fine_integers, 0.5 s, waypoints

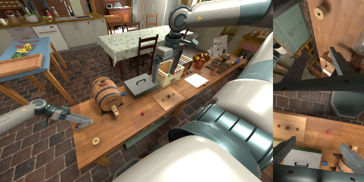R 385 -404 409, 0 0 -100, 0 100 0, 128. L 525 78 161, -51 -67 -54, 73 0 -69, 64. Base. Camera 122 -45 729, 57 -38 -73, -55 -83 0
38502,-40363,40914,-9,-31405,-28,12800,52483,7759,16131,-16191,-22107,15051,6416,0,0,0

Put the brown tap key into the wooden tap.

38493,-40372,40914,-10,-31393,-44,12800,57335,13006,14917,-23234,-19054,8708,6416,9,-5,-1
